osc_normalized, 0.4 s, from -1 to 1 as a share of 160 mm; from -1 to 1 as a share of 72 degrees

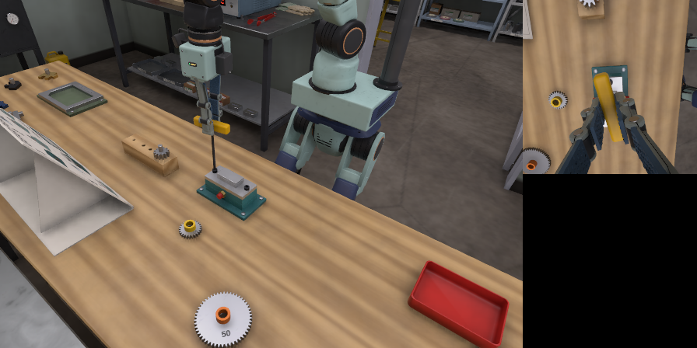R 503 -57 197, 0 0 -100, -98 -22 0, 17. Base. Camera 964 439 596, -62 -47 -63, -62 78 3

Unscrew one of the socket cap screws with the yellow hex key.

[0.000, 0.008, 0.001, -0.004, 0.001, 0.693, 1.00, 0.000, 0.000, 0.000]
